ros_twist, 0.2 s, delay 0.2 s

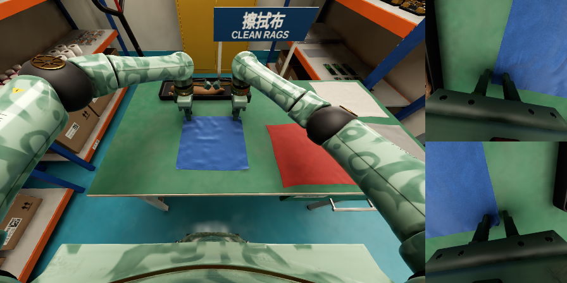R 617 -97 817, -2 1 -100, 100 1 -2, 29. L 618 102 815, -2 0 -100, -100 -1 2, 29. Base. Head 0 56. Camera 179 0 1264, 56 0 -83, 0 -100 0

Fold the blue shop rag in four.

right_twist: {linear: {x: -0.003, y: 0.000, z: -0.011}, angular: {x: 0.00, y: 0.00, z: 0.00}}
right_gripper: {position: 0.029}
left_twist: {linear: {x: -0.001, y: 0.001, z: -0.010}, angular: {x: 0.00, y: 0.00, z: 0.00}}
left_gripper: {position: 0.029}
cmd_vel: {linear: {x: 0.000, y: 0.000}, angular: {z: 0.00}}
head: {pan: 0.00, tilt: 0.00}
